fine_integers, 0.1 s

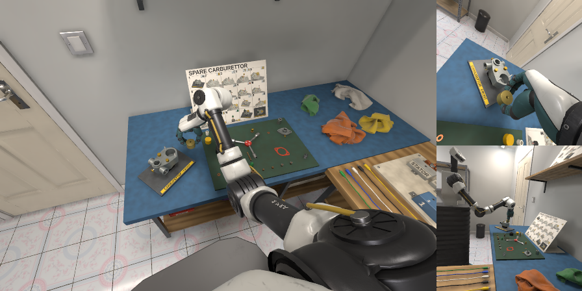R 556 -149 147, 2 4 -100, 41 91 5, 30, tips 15 23 124, 24 69 125, 6 67 125, -10 41 60, -22 40 53. Base. Head -26 49. Camera 69 -37 694, 58 -28 -76, -43 -90 0
55552,-14923,14656,6556,30582,719,2990,1548,2332,12426,2413,6897,12492,637,6747,12505,-1009,4120,5977,-2174,4044,5347,0,0,0,-4484,8511

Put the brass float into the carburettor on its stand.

57464,-9009,14622,2188,31291,744,1520,1597,2906,12330,2310,6707,12451,634,6544,12472,-1058,4169,6044,-2149,4047,5330,-3,-2,1,-4463,8507
